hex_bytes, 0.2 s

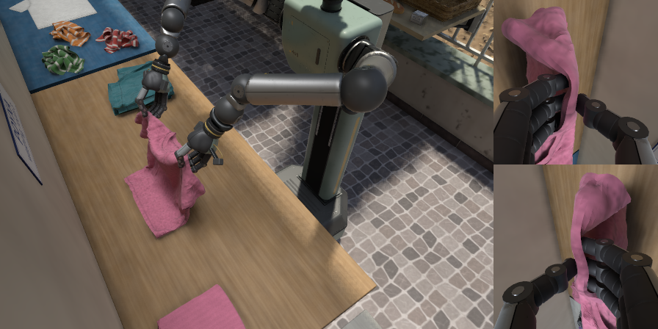R -345 787 878, -36 76 -54, 65 62 44, 0, tips 0 -5 142, 23 11 147, 0 11 146, -23 11 147. L -195 789 656, -62 77 -17, -65 -62 -43, 0, tips 0 5 142, 23 -11 147, 0 -11 145, -23 -11 146. Base. Camera 1898, -1 77 64, 100 1 0

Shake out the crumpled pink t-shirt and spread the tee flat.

81596781A800800800FFF80080080080080080080080080080080080080169E81A800800800FFF800800800800800800800800800800800800800800800
